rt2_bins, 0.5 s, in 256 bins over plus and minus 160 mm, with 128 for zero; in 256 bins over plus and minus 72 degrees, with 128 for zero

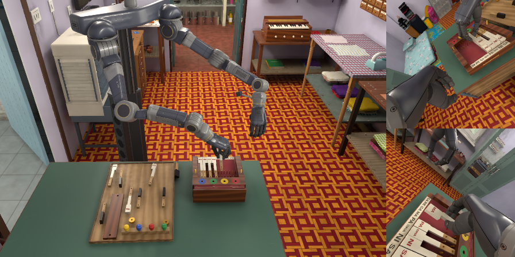R 628 -27 964, 5 5 -100, 73 68 7, 7, tips 15 36 124, 24 59 125, 6 58 126, -11 43 56, -22 42 51. L 647 199 990, -13 5 -99, -64 76 12, 20, tips 15 -29 124, 21 -64 125, 4 -64 126, -12 -65 122, -28 -67 109. Base. Camera 1282 -954 1890, -55 62 -56, 75 67 0

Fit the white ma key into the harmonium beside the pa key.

0 130 129 106 128 128 127 255 128 128 128 128 128 128 128 128 128 128 128 128 128 128 128 128 128 128 128 128 128 203 128 128 128 128 128 128 128 128 128 128 128 128 128 128 128 128 128 128
